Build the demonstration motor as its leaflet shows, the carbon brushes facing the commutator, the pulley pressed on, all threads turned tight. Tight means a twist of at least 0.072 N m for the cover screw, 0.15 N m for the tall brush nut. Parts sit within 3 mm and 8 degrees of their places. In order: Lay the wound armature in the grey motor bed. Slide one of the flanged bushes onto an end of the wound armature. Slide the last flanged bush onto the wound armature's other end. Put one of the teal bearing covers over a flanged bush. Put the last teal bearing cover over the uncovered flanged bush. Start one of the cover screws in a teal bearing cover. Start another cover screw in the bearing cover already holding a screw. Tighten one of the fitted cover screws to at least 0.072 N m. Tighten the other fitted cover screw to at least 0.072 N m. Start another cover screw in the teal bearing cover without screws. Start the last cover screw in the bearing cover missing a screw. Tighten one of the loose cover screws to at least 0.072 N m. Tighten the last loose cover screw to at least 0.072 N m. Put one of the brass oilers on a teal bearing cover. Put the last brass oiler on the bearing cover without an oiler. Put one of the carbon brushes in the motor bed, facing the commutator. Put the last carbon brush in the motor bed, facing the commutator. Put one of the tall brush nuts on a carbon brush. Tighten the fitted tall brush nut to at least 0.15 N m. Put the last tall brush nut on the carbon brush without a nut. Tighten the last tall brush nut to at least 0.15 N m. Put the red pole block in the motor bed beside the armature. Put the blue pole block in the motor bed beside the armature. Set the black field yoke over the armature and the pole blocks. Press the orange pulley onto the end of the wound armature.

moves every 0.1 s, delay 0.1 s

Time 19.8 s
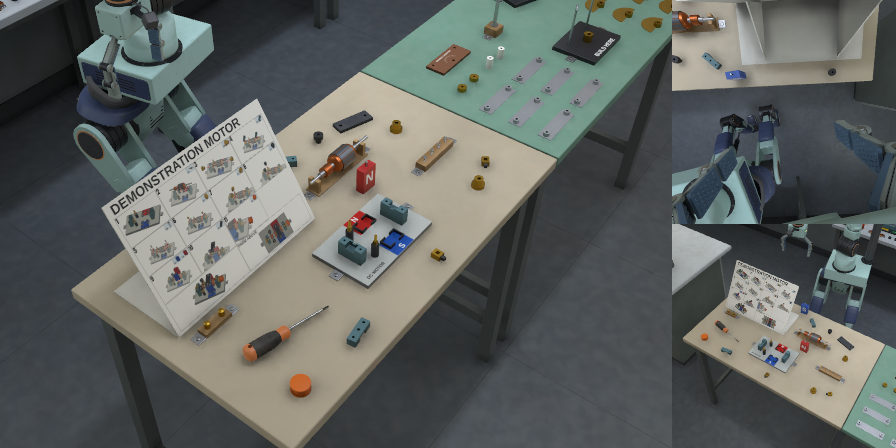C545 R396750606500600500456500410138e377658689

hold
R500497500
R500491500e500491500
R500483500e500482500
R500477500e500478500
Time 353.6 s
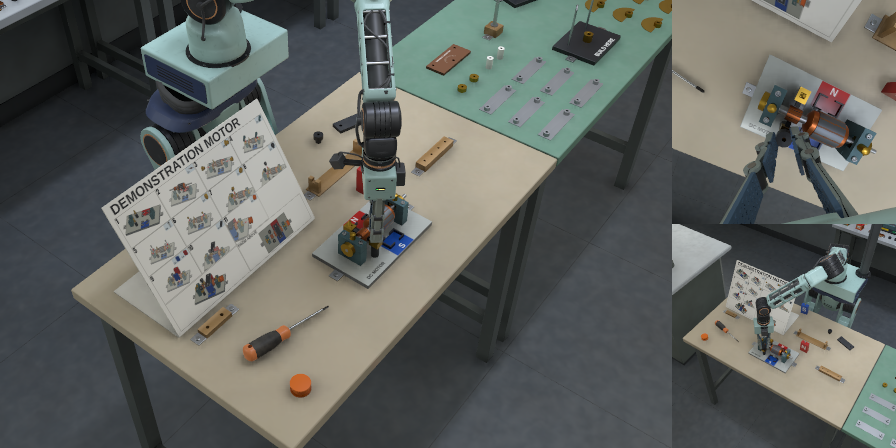C545 R518803550500600500502500600023e506690626

R501500501501510500500
R500500500500496500500
hold
hold
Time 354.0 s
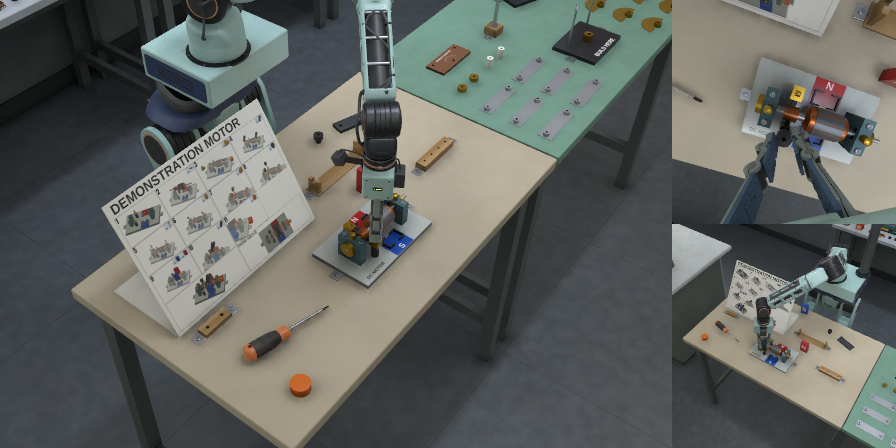C545 R518803550500600501507499600023e507692626

hold
hold
R500500500500500500514
hold
hold
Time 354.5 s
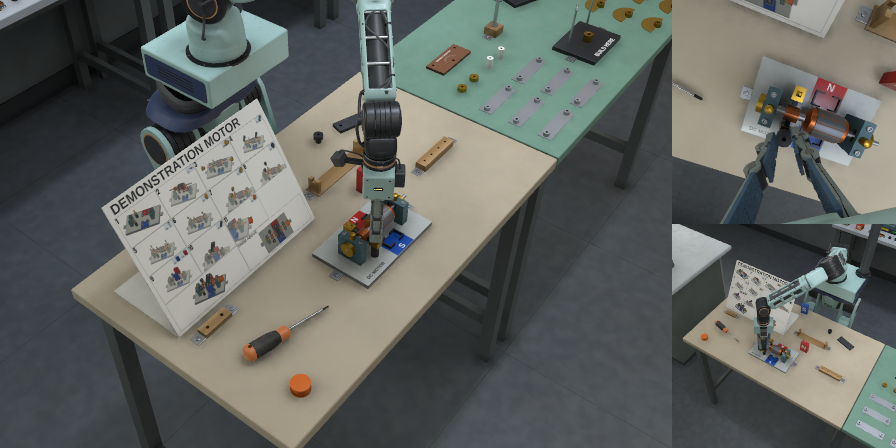C545 R518803550500600501507499600025e507692626

hold
hold
hold
R500495500500498500500
R500485501500496500500
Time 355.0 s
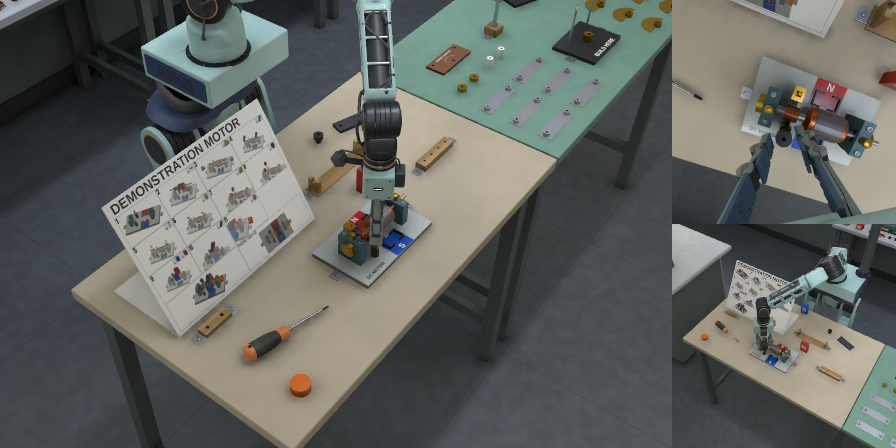C545 R518803550500600501507499600037e507691626

R498479508500489500500
R494480522500475500500
R491488533500463500500
R489497537500456500500
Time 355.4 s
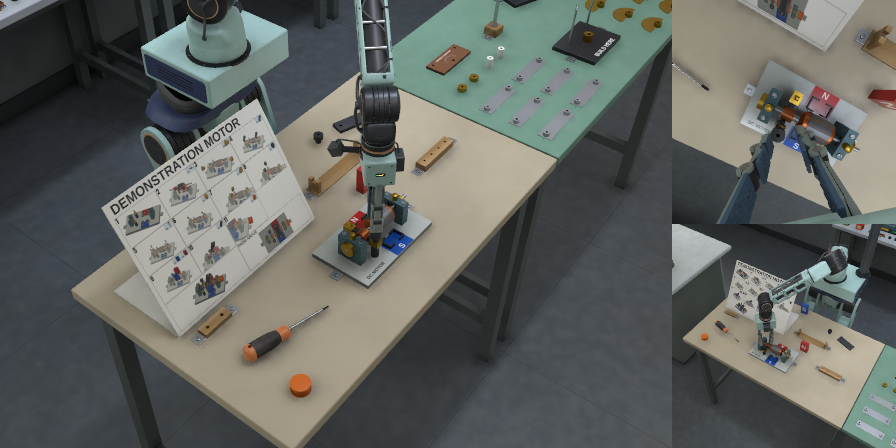C545 R517796555500600500486500599037e504683630

R488504537500453501500
R489506535500452501500
R490505533501452501500
R491505531501453501500
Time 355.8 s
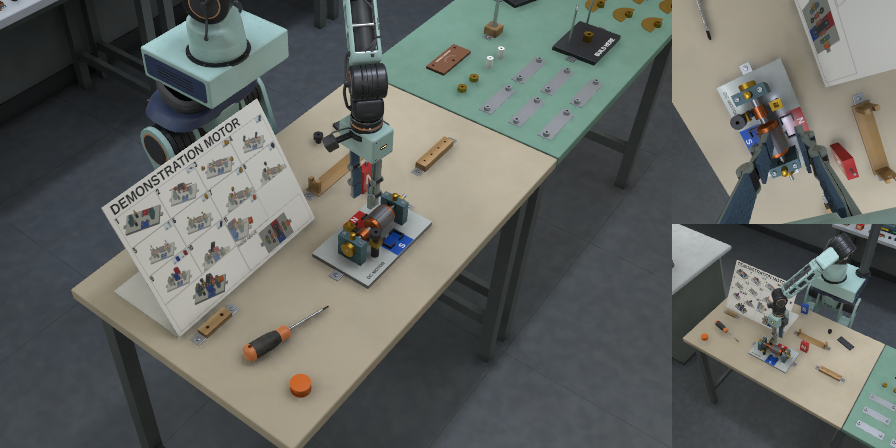C545 R512796571500600500425500566037e496670637

R491505530501453501500
R491505531501452500500
R491505532500452500500
R490505531500452500500e484487504
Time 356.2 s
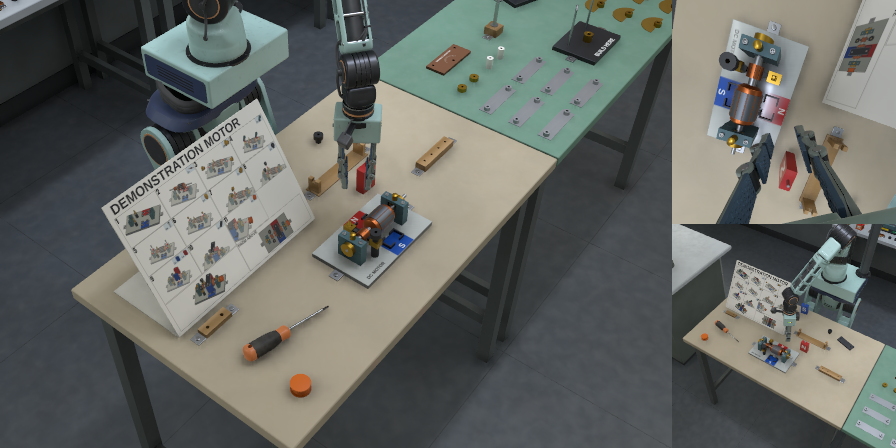C545 R508799585500600501400500499037e488662638

R491505532501453501500e485489503
R490505535501452501500e484489501
R489508535500453500500
R489513535500456500500
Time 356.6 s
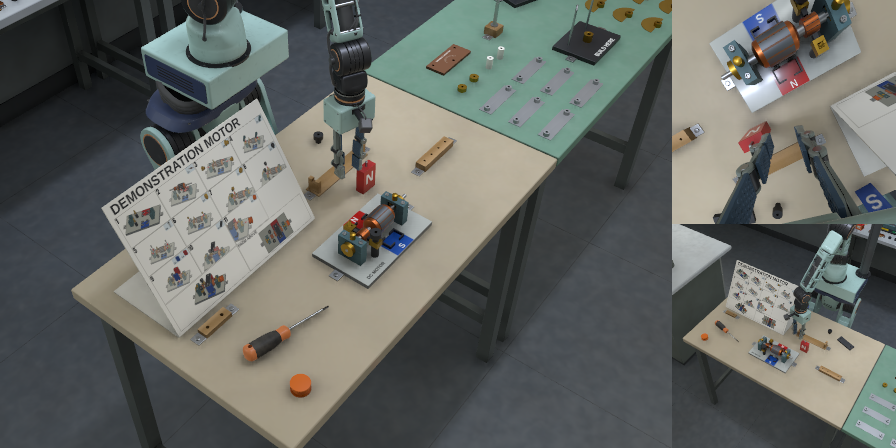C545 R504801600500600500427500432037e480656639

R492518530501462501500
R495521519501473501500
R497518509501484500500
R499509504501493499500
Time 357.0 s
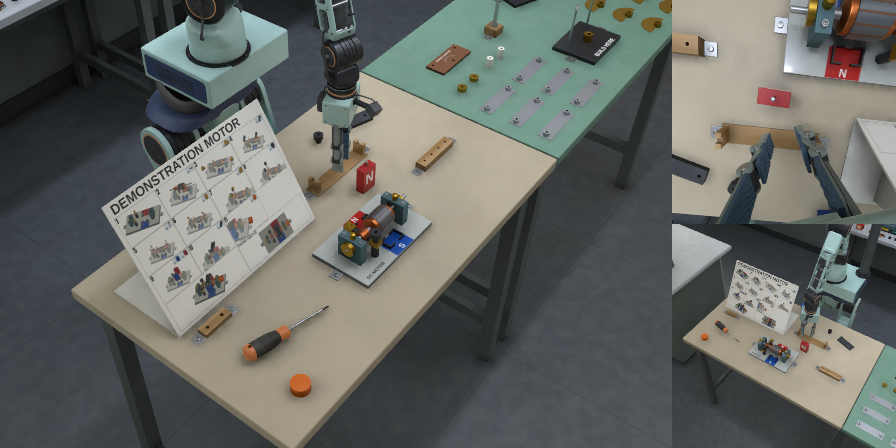C545 R500808612499600500475500403037e480656636

hold
R500499500500500500500
hold
hold
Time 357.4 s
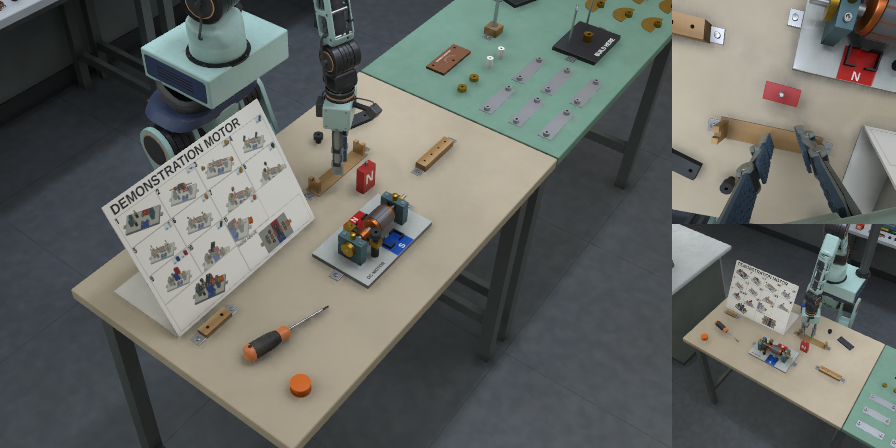C545 R500810613500600500481500402037e480657634

B497502500
B489507500
B476515500
B464522500
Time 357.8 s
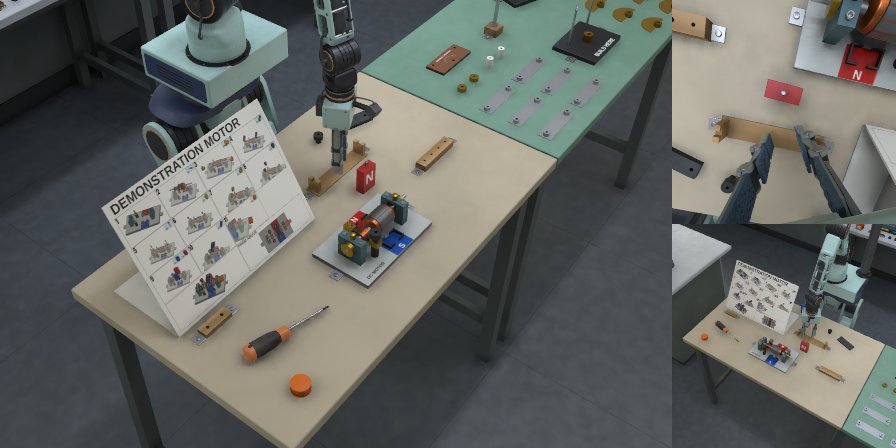C545 R499810614500600501481500402037e480657636

B456527499
B453529499
B455528500
B462524500
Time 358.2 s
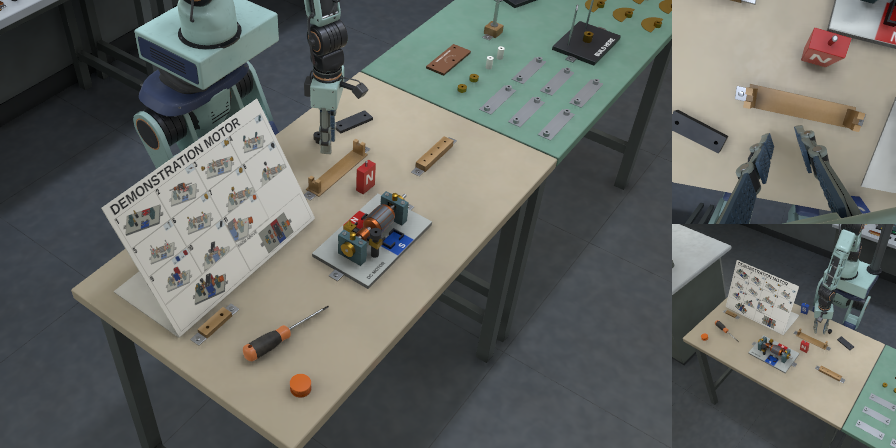C545 R492810634500600500481500402037e472657655

B474517500
B486509500
hold
hold
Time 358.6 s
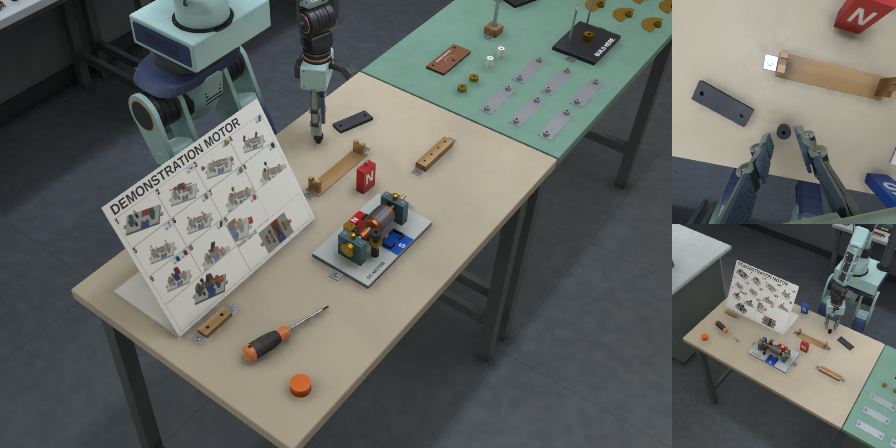C545 R487810649500600500481500402037e467657670

hold
hold
hold
R500509501
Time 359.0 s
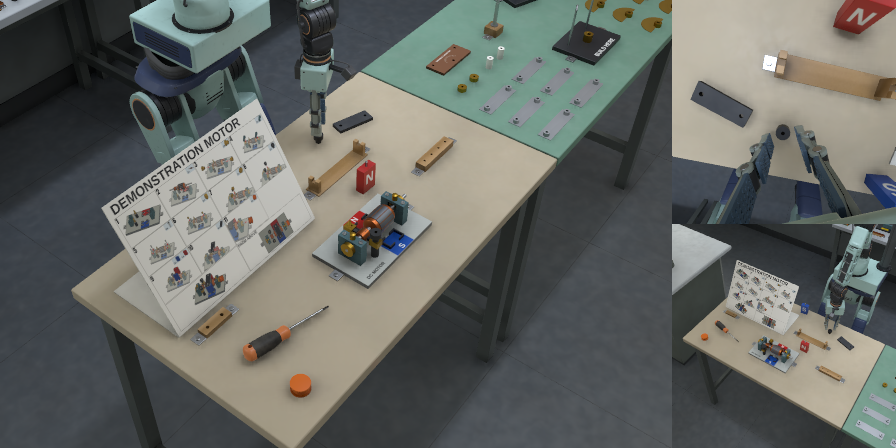C545 R487810648500600500481500402037e468657669

R500516502
R500516502
R500512501
R500507500
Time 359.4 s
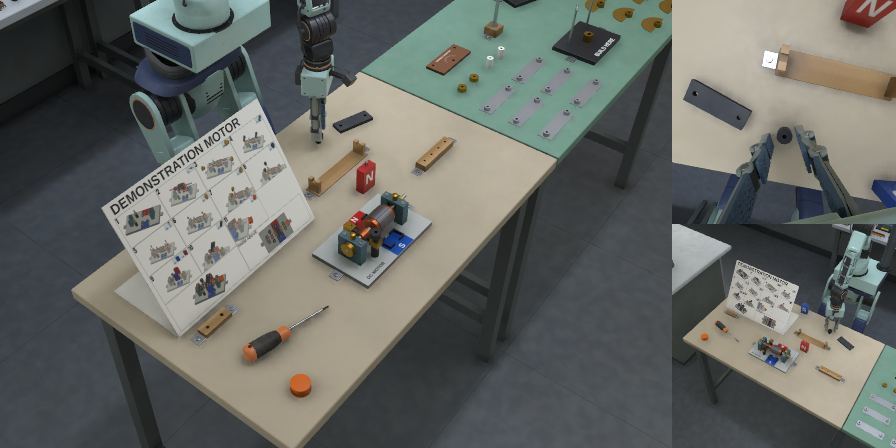C545 R487815649499600500481500402037e471661666

hold
R500500500
hold
hold
hold
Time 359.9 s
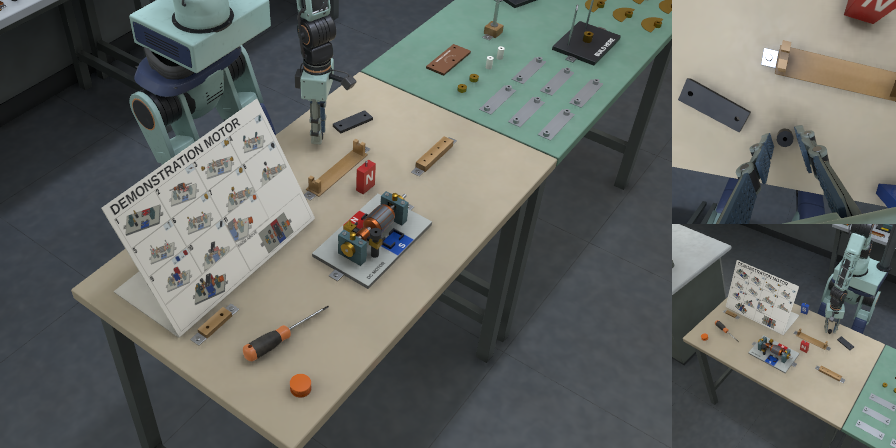C545 R487817649500600500481500402037e472662665

R500500499
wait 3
R500500500500500500464
hold
hold
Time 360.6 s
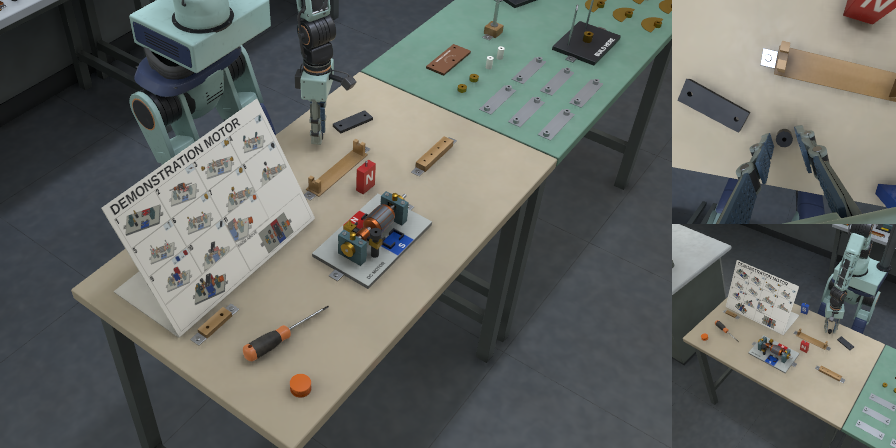C545 R487817649500600500481500402034e472662664

hold
hold
hold
R501494498500499500500
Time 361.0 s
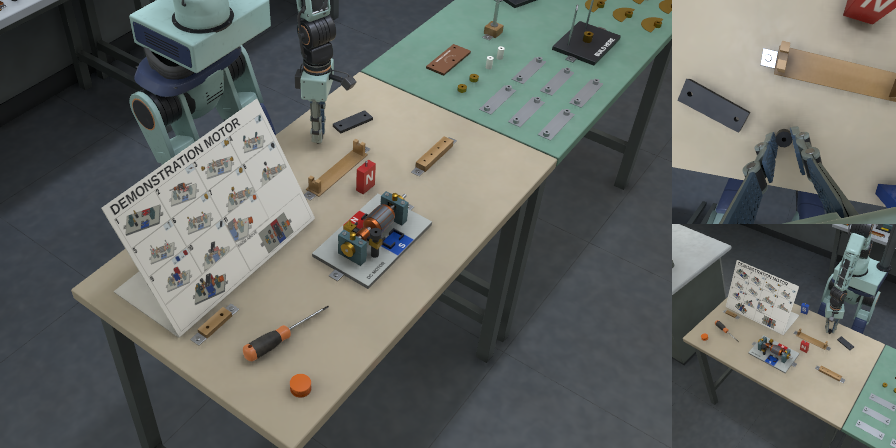C545 R487817649500600500481500402024e472662664

R501484496500495500500
R503478486500489500500
R506479471500482500500
R509482457501474501500
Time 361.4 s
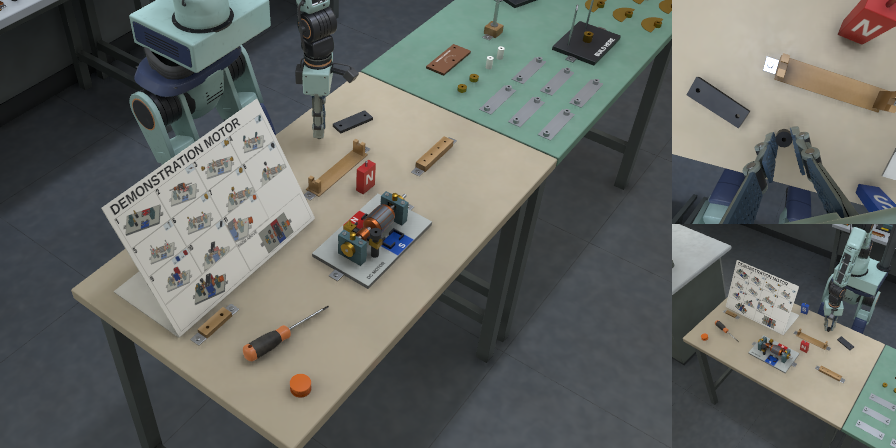C545 R488810644500600500493500400024e468659666

R510486448500466501500
R511489443500461500500
R512490442500457499500
R512489442500454499500e488512467
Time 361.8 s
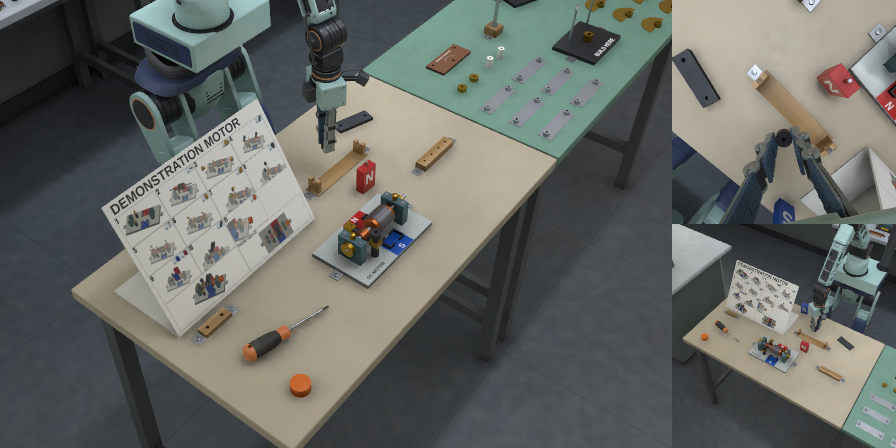C545 R493804621499600501545502411024e462659656

R512489443500453499500
R512489444499453499500
R512489441499453499500
R512489442500455499500
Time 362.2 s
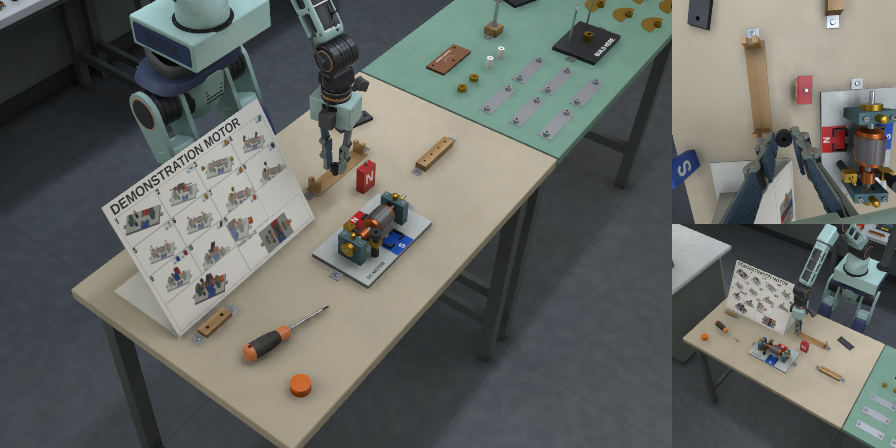C545 R499798592499600501596501471024e455668637

R511489443500458499500
R511490445499464499500
R510492450499471499500
R509499460499478499500
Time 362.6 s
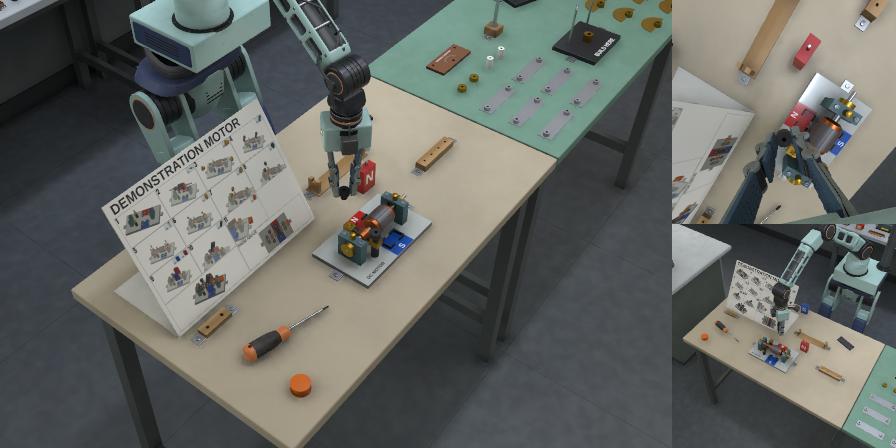C545 R503794571499600502598501521024e452678626

R506509474499486499500
R503512486499492499500
R501507495
R501502499
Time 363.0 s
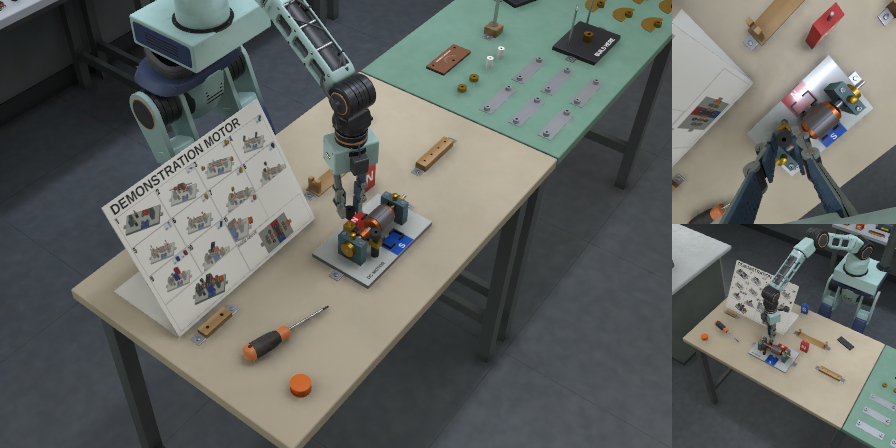C545 R505797561500600501592500540024e453689619

hold
hold
hold
R500501501
R499503500
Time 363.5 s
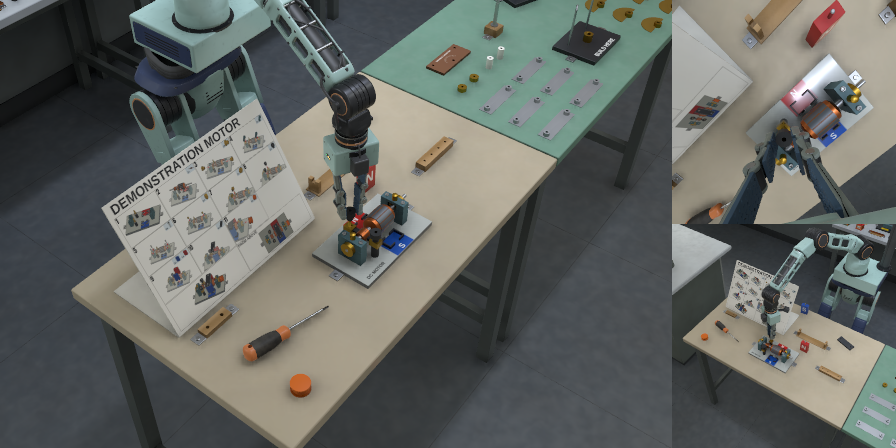C545 R505798561500600501592500539024e453690619

R499505500
R500505500
R500504500
R500504500
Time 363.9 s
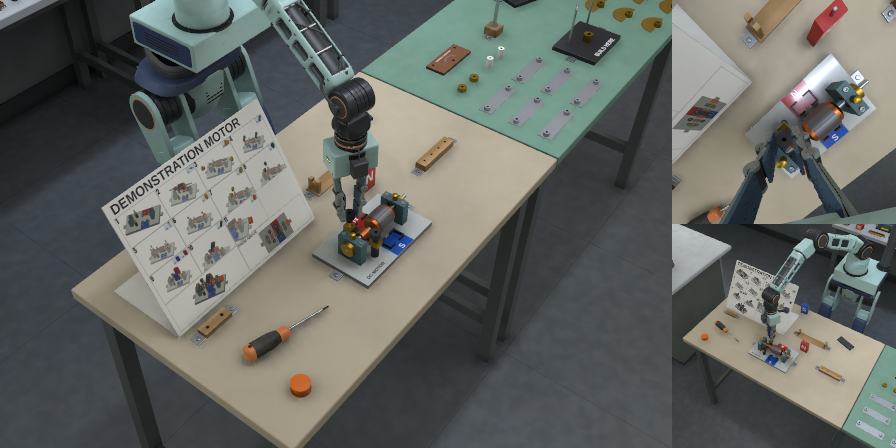C545 R505800561500600501592500539024e453690619

R500505500
R500505500
R500505500
R500505500
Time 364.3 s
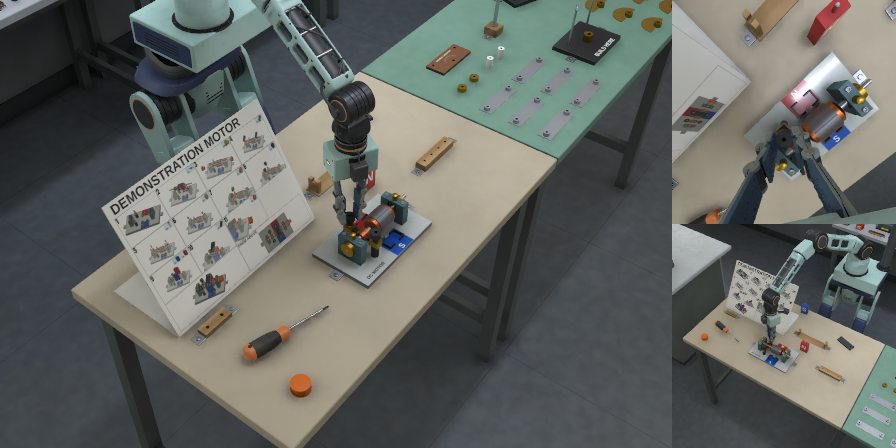C545 R505802561500600501592500539024e453691619

R500504500
hold
hold
R499502500500511501500
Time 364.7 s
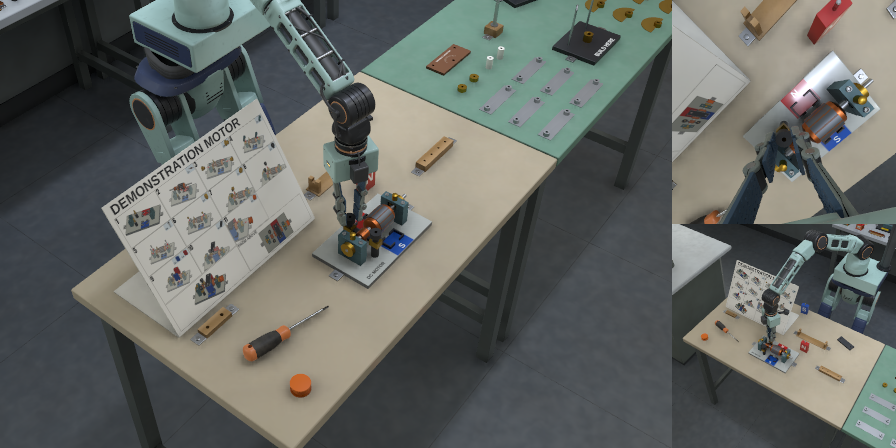C545 R505802561500600501592500539024e454692618

R499501500500525501500
R499501500500540501500
R500501500500552501500e514497510
R500501500500557501500
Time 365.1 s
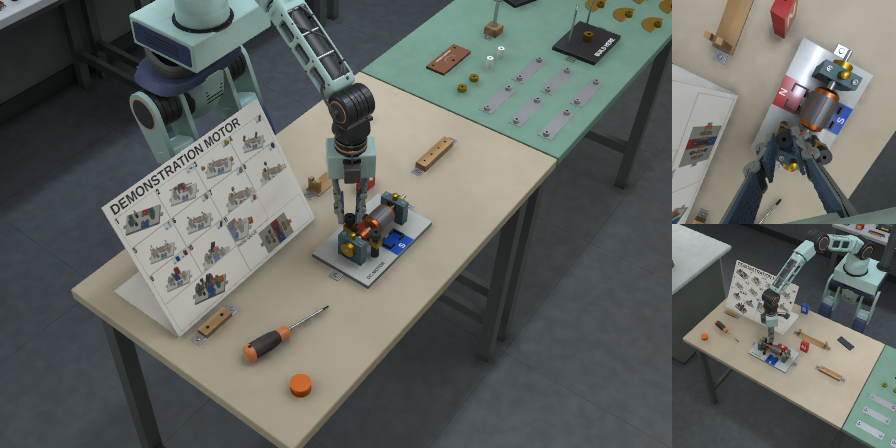C545 R505802561500600501600500494024e456691620

R500501500500557501500
R500501500500558501500
R500501500500558501500
R500501500500558501500
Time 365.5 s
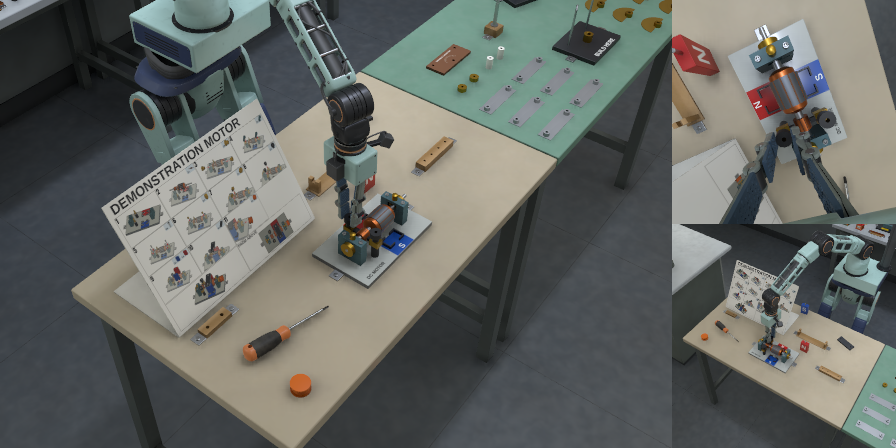C545 R505802561501600501559500419024e461690624

R500501500500557501500
R500501500501558501500
R500501500501557501500
R500500500500557501500
